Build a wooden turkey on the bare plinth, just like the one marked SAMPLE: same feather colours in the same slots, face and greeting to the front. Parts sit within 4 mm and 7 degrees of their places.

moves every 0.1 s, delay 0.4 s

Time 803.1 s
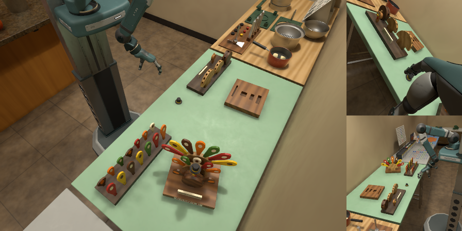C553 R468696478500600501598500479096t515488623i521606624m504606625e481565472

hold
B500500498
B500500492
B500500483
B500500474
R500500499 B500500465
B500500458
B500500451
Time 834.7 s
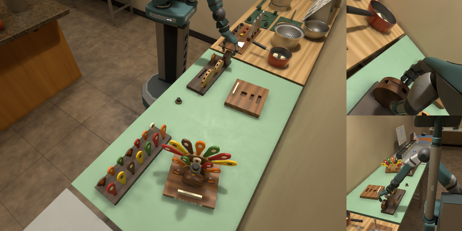C553 R590705534495600493582500442044t515517624i521577625m504576625e524585590

Rt500503500i500495500m500495500
Rt500503500i500495500m500495500
Rt500499500i500499500m500499500
R500500500t501507499i500496499m500498499
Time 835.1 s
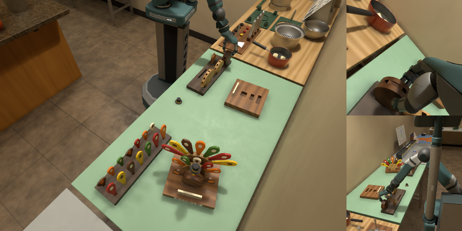C553 R590705534495600493582500442034t515521624i521570625m504570625e524585590

Rt501515497i500492498m500496498
Rt502521495i500489497m500494498
R500499500t501519495
R500496500t501519495i499487496m500492498
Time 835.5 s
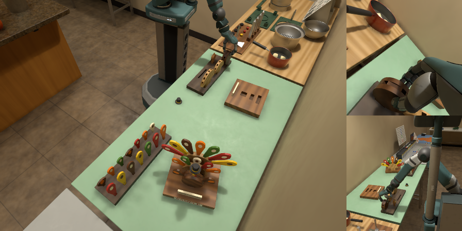C553 R590705534495600493582500442031t515521624i521567626m504567626e524585590

R500491500
R499486500m500492497
R499483500
R500480500
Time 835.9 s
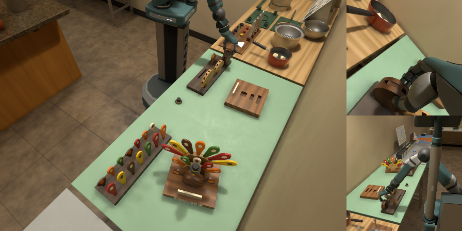C553 R590704534495600493582500442028t515524624i521567625m504567625e524585590

R500480500
R500486500
hold
hold
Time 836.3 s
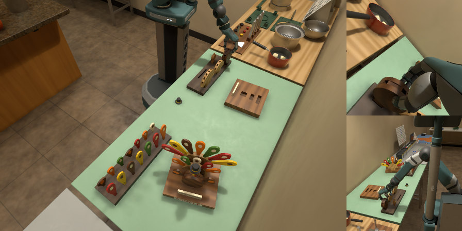C553 R590699534495600493582500442027t515524624i521566625m504567625e521582593

hold
R499499500500500500500t503519495
hold
hold
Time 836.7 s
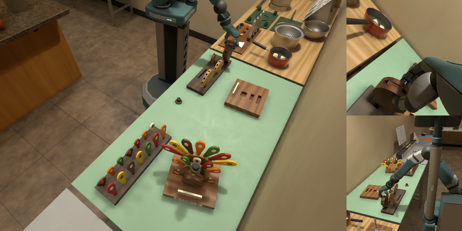C553 R590694534495600493582500442027t515524624i521566625m504566625e520580594

R500500500i500489497
Rt501519495
Rt500519495
hold
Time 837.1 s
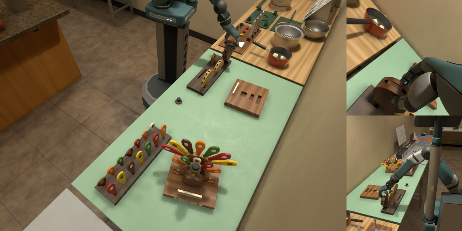C553 R590694534495600493582500442027t516524624i521566625m504566625e519580594

hold
hold
R509492495
R519486489500499500500
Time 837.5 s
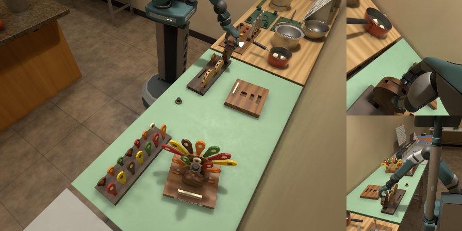C553 R590694534495600493582500442027t516524624i521566625m504566625e520581594

R529489484500498501500
R537494480500498501500
R541496478500498501500
R541497479500497501500
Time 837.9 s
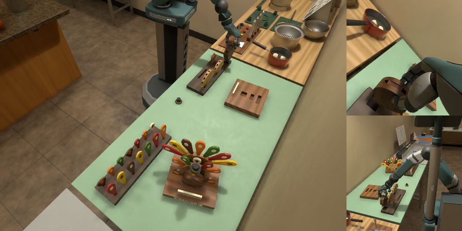C553 R594691532495600493582500443027t516524624i521566625m504566625e521581594

R540498480
R539498481500498500500
R537498483500498500500
R531499486499498500500
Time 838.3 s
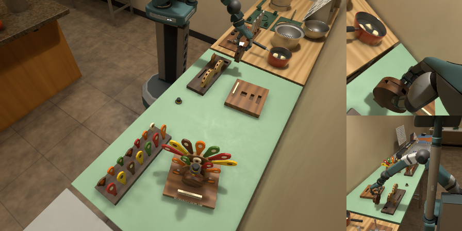C553 R611689523493600494584503446027t516524624i521566625m504566625e530591588

R518499492
hold
R500498500
hold
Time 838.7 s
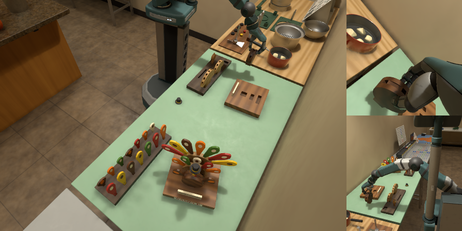C553 R626689515492599494586504449027t516524624i521566625m504566625e539605582

B501500500
B509500500
B523500499
B538500498
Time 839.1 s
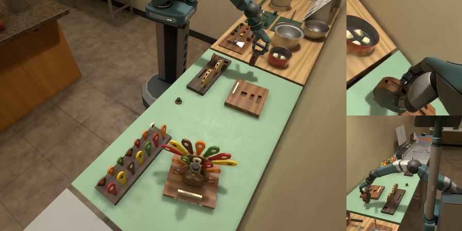C553 R628689515492599493586503449027t516524624i521566625m504566625e540607582

B549500496
B554500496
R500499501500500500500 B554499497
B548499498
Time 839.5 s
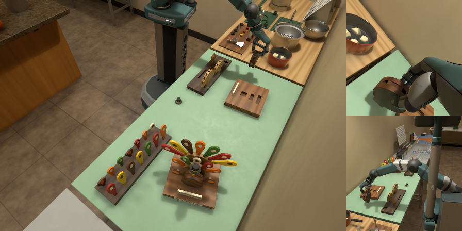C553 R624689507492599493586503449027t516524624i521566625m504566625e536607574

B536500500
B520500501
B510500501
B515500506
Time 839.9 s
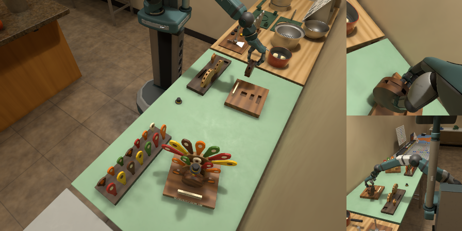C553 R613689485493599493585503448027t516524624i521566625m504566625e525607554

B530500511
B544500514
B552500516
B554501519
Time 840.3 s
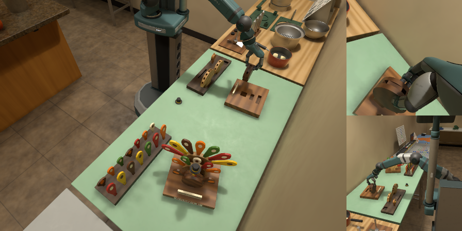C553 R611689481492599493586503449027t516524624i521566625m504566625e522607547

B551501518
B542500514
B528500508
B513500505
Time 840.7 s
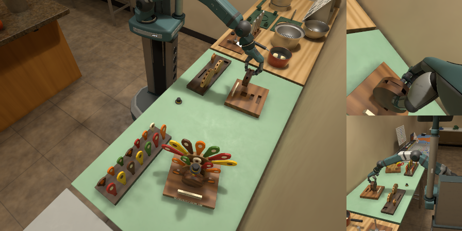C553 R607689468493599493588503453027t516524624i521566625m504566625e516607531

hold
hold
hold
hold
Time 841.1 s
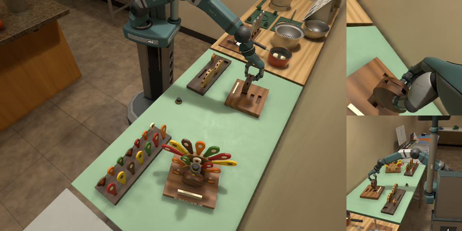C553 R606689460493599493589503455027t516524624i521566625m504566625e513607520

hold
hold
hold
hold
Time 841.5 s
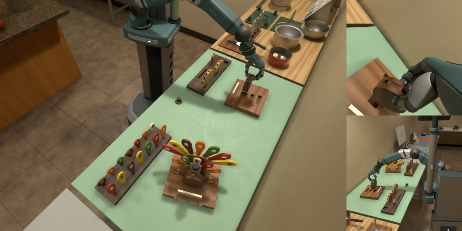C553 R606689460493599493590503456027t516524624i521566625m504566625e513607521

R499508499
R499516499500501499500
R499518499
R500514500
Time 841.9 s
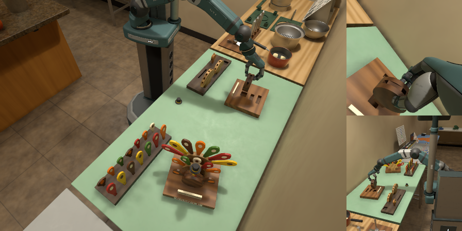C553 R606689460493599492590503456027t516524624i521566625m504566625e513607521

R500507500
hold
R499500500
hold
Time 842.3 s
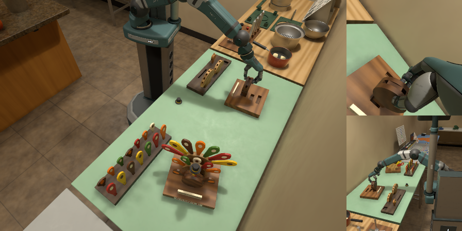C553 R606696460494600493589502455027t516524624i521566625m504566625e514609520

hold
R500500500
R499501500
R499503500
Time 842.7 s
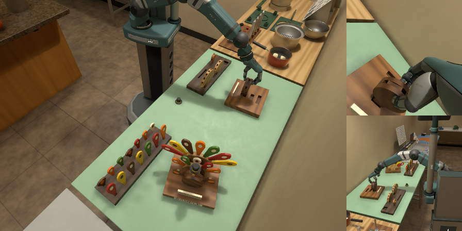C553 R606697460494600493589502455027t516524624i521566625m504566625e514610520

R499503501
R500503501
R500502500
R500503500
R500503500
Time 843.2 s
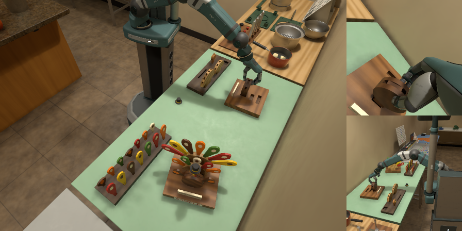C553 R606698460494600493589502455027t516524624i521566625m504566625e514610520

R500504500
R500504500
R499505500
R499505500
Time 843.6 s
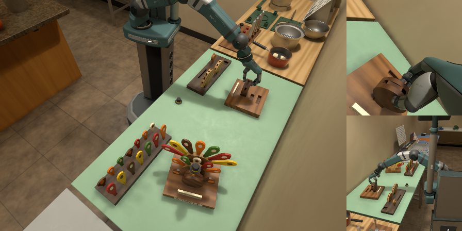C553 R606699460494600493589502455027t516524624i521566625m504566625e515611519

R499505500
R500504500
hold
hold
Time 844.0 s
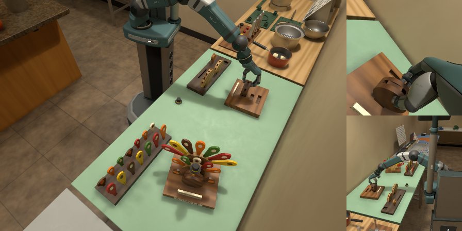C553 R606702460494600493589502455027t516524624i521566625m504566625e515612519

R499501500t502514497i500492498m500495498
Rt501505499i500497499m500498499
Rt500499500i500501500m500501500
Rt500497500i500503500m500503500
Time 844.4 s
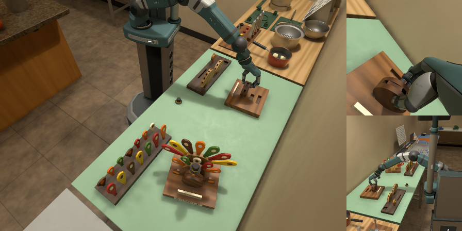C553 R606703460494600492589502455029t516523624i521567625m504567625e515613519

Rt500495500i500505500m500505500
Rt499490500i500511500m500512500
Rt499494500i500509500m500509500
Ri500505500
hold
Rt500501500
R500497501
